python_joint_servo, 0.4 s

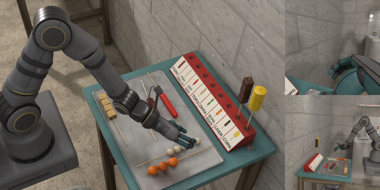R joints -12 27 -26 131 50 -38 42, 496 -193 126, 73 -13 -67, -3 -99 15, 38, tips 12 14 105, 20 65 105, 6 65 105. Torso joints 569. Base. Camera 96 -729 1099, 27 58 -77, 91 -42 0
arm.servo_j([-0.215, 0.471, -0.451, 2.280, 0.876, -0.665, 0.728])
arm.gripper.move(0.038)
arm.move_thumb(0.012, 0.014, 0.105)
arm.move_index(0.020, 0.065, 0.105)
arm.move_middle(0.006, 0.065, 0.105)
torso.move(0.569)
base.move(0.000, 0.000, 0.000)

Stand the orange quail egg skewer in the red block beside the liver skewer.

arm.servo_j([0.024, 0.546, -0.367, 2.476, 0.373, -0.789, 1.216])
arm.move_middle(0.006, 0.064, 0.105)
